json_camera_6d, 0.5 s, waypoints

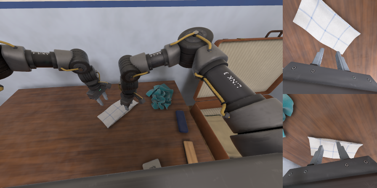R -78 72 594, -10 60 79, -37 71 -60, 43. L -246 46 618, 10 70 71, -35 69 -63, 39. Base. Head -6 49. Camera 713, 0 -66 -75
{"right": {"position": [-0.078, 0.072, 0.594], "rotation": [0.924, 0.352, -0.149, -0.368, 0.714, -0.595], "gripper": 0.043}, "left": {"position": [-0.246, 0.046, 0.618], "rotation": [0.931, 0.185, -0.314, -0.351, 0.689, -0.634], "gripper": 0.039}, "base": [0.000, 0.000, 0.000], "head": [-0.100, 0.851]}

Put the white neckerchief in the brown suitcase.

{"right": {"position": [-0.111, 0.095, 0.595], "rotation": [0.745, 0.618, -0.250, -0.646, 0.575, -0.502], "gripper": 0.043}, "left": {"position": [-0.220, 0.025, 0.656], "rotation": [0.751, 0.328, -0.573, -0.640, 0.577, -0.508], "gripper": 0.043}, "base": [0.000, 0.000, 0.000], "head": [-0.099, 0.851]}
